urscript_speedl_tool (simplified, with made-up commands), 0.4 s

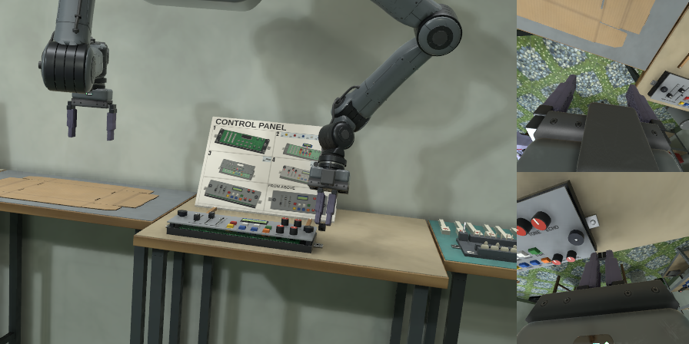R 182 324 1341, -10 93 -35, 97 1 -26, 15. L -432 186 1533, 0 100 0, 100 0 -7, 94. Base. Camera 401, 1 16 99, 100 -8 0

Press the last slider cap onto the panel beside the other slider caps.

right: speedl(in_tool([-0.013, -0.071, -0.024, -0.21, 0.81, -1.20]), a=5)
right: rq_move(255)
left: speedl(in_tool([0.000, 0.000, 0.000, 0.00, 0.00, 0.00]), a=5)
left: rq_move(0)
set_base([0.000, 0.000, 0.000])
